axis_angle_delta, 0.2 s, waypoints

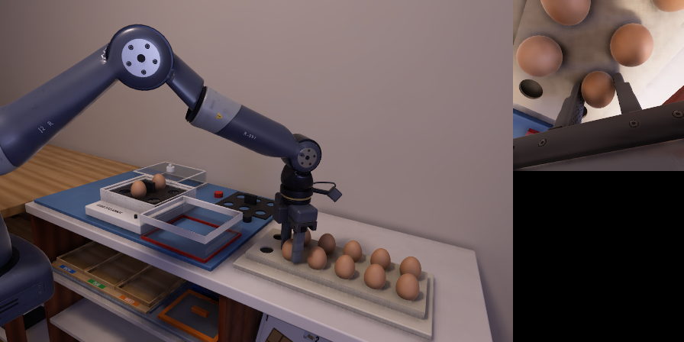R 476 -443 45, 0 0 -100, -64 -77 0, 40. Base. Camera -143 -667 426, 85 44 -29, 47 -88 6

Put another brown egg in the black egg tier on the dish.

position: 0.1 0.1 1.0; rotation: -0.01 -0.12 0.99 0.5; gripper: 3.4
base: 0.0 0.0 0.0
